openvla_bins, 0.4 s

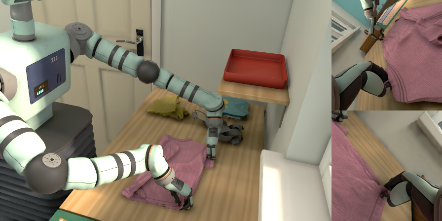R 48 298 881, -3 85 52, 95 18 -25, 0, tips 14 37 101, 18 48 104, 4 47 103. L 177 175 1088, 8 86 50, 13 -51 85, 2, tips 14 -35 102, 18 -49 104, 3 -49 104. Base. Camera 723, 2 -85 -52

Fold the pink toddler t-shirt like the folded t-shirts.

128 127 128 128 128 128 0 128 129 127 128 128 128 128 127 128 130 127 127 128 127 126 0 128 127 127 128 129 128 128 128 128 128 128 128
